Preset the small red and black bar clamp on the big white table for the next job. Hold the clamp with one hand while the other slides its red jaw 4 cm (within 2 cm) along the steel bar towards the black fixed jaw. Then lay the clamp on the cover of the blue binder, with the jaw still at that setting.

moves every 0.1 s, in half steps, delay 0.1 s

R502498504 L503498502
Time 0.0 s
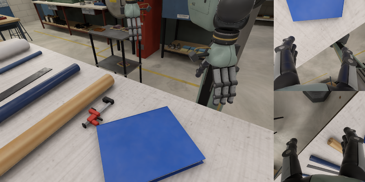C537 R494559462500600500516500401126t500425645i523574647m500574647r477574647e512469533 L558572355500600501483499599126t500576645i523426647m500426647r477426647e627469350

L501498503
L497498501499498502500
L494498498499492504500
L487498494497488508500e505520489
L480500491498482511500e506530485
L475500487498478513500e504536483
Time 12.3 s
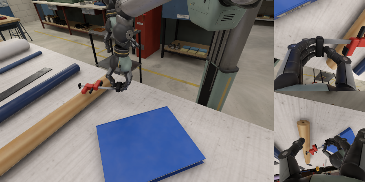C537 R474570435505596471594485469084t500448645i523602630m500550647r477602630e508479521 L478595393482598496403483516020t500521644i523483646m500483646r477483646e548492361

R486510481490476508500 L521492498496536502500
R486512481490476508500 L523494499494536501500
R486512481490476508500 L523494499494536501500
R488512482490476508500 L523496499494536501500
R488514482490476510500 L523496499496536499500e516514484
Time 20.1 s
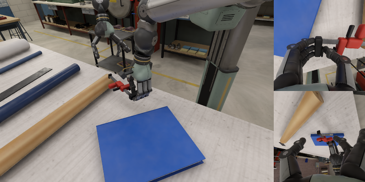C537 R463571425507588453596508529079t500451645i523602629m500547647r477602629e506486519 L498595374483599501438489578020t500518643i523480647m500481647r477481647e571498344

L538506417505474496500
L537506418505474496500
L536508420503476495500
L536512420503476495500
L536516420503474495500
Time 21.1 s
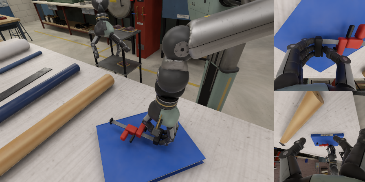C537 R463571425507588453595508529079t500451645i523602629m500547647r477602629e506486520 L515606331490599503411490544020t500518643i523480647m500481647r477481647e592508336

L506516495
L503502502
hold
hold
hold
L501498503498500499500
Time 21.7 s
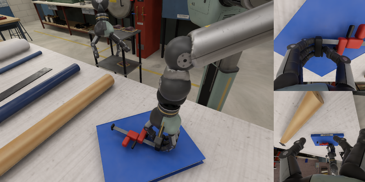C537 R463571425507588453595508529079t500451645i523602629m500547647r477602629e506486520 L516609330490599503411490544020t500518643i523480647m500481647r477481647e592509336

L501502503496500495500
L501504503494500491500
L501504503494500491500
L501504506495500494500
L502506504
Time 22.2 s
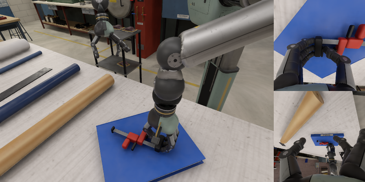C537 R463571425507588453595508529079t500451645i523602629m500547647r477602629e506486520 L516611330496600499410497544020t500518643i523481647m500481647r477481647e587508337

L503506502
L503496502
hold
hold
hold
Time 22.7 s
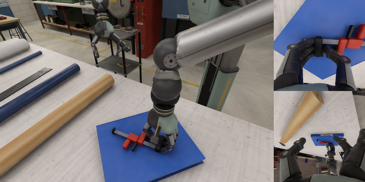C537 R463571425507588453595508529079t500451645i523602629m500547647r477602629e506486520 L516612330497600498410498544020t500518643i523481647m500481647r477481647e586509338

hold
hold
L504496501t500475487i500515495m500515495r500515494
Lt500489496i500506498m500506498r500507498
L504498501t500501500i500499500m500500501r500500501
Lm500499500r500499500
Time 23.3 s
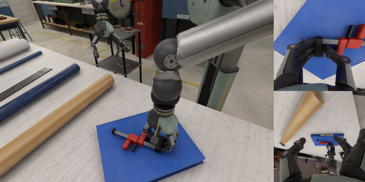C537 R463571425507588453595508529079t500451645i523602629m500547647r477602629e506486520 L516612330497600498410498544021t500518643i523480647m500480647r477481647e586509338

hold
Lt500500499i500499500m500499500r500499500
Lt500501500i500498500m500498500r500498500
L503494502t500506500i500494499m500493499r500493499
L505474503t500508501i500495499m500494499r500492499
L507450505m500497499r500495500
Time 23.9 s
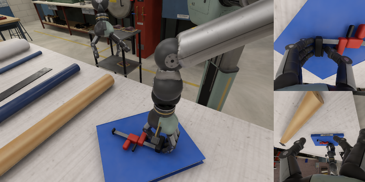C537 R463571425507588453595508529079t500451645i523602629m500547647r477602629e506486520 L516611330497600498410498544031t500524644i523476647m500475647r477476647e586509338

L514426512t500503501i500499500r500499500
L520412521r500501500
L527414528
L529426532r500501500e523482499
L526438533e516470501
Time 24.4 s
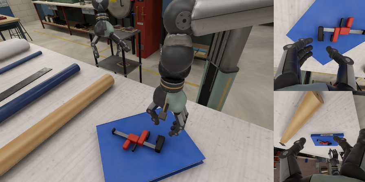C537 R463571425507588453595508529079t500451645i523602629m500547647r477602629e506486520 L521591334496600498410498544037t500528645i523473647m500474646r477473646e595506336

L523448530e512462504
L519464522e508472503
Le498482503
hold
hold
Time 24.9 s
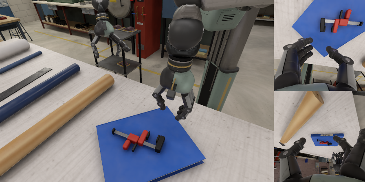C537 R463571425507588453595508529079t500451645i523602629m500547647r477602629e506486519 L525582339497600498410498544037t500528645i523473647m500474646r477474646e600499336

hold
hold
hold
hold
hold
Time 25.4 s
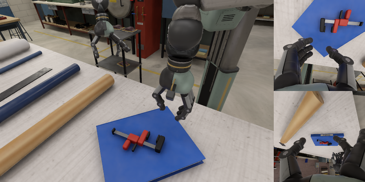C537 R463571425507588453595508529079t500451645i523602629m500547647r477602629e506486519 L525582339497600498410498544037t500528645i523473647m500474646r477474646e599499337

hold
hold
hold
hold
hold
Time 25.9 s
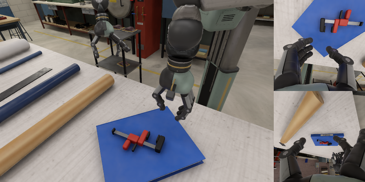C537 R463571425507588453595508529079t500451645i523602629m500547647r477602629e506486519 L525582339497600498410498544037t500528645i523473647m500474646r477474646e599499337

done
